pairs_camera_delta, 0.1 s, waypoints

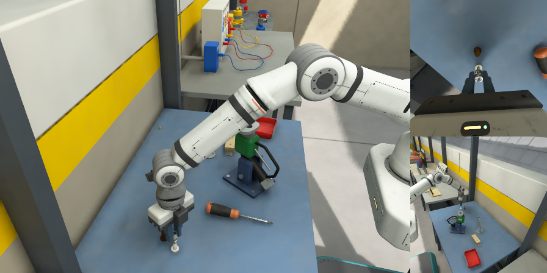R -83 258 845, 0 83 55, 71 -38 59, 18. Base. Camera 744, 0 -84 -55

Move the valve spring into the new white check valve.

position x=+0 y=+17 z=+11 rotation rx=+0.0 ry=+0.0 rz=+0.1 grip=-3 | base forward=+0 left=+0 turn_left=+0.0
